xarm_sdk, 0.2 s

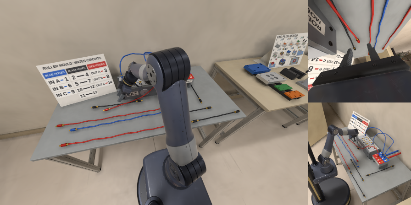R 512 274 923, -7 60 -80, -99 -11 1, 46. Base. Head -11 50. Camera 16 139 1425, 62 -13 -77, -20 -98 0
arm.set_servo_cartesian([512.2, 273.6, 923.1, 179.3, 37.1, -84.4])
arm.set_gripper_position(359)
base.move(0.0, 0.0, 0.0)
head.move(-11.4, 50.5)

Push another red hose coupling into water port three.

arm.set_servo_cartesian([510.2, 299.4, 893.5, 179.7, 42.6, -89.6])
